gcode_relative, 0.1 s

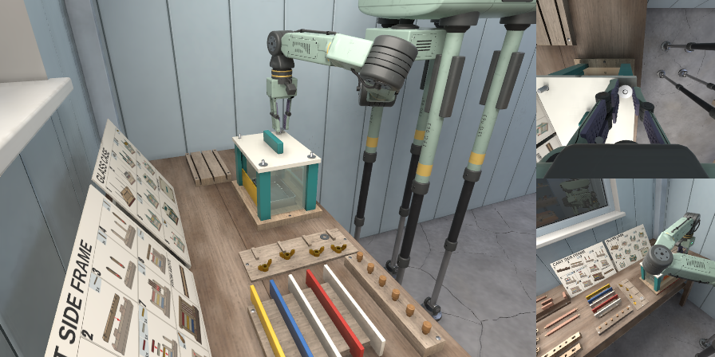R 530 -73 933, 0 0 -100, -100 0 0, 21. Base. Camera 921 868 1252, -31 -84 -45, -94 35 -1

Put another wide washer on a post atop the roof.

G91 G1 X0.4 Y0.3 Z-1.6 A0.0 B0.0 C0.0 S0.3
